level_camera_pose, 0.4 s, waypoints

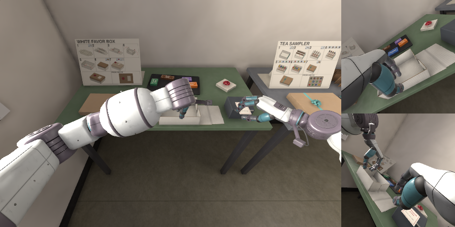R 331 468 440, -43 78 45, -53 -62 58, 20, tips 21 38 153, 30 78 154, 6 79 154. L 52 499 476, 0 100 6, 0 6 -100, 24, tips 21 -36 153, 30 -80 154, 6 -81 155. Base. Head 0 47. Camera 1384, 0 73 68, 100 0 0
R583617360457578545447438558020t500500500i500500500m500500500 L513625369500600506500506400024t500500500i500500500m500500500 B500500500 E500500

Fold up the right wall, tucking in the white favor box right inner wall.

L514639369499600505502505400024
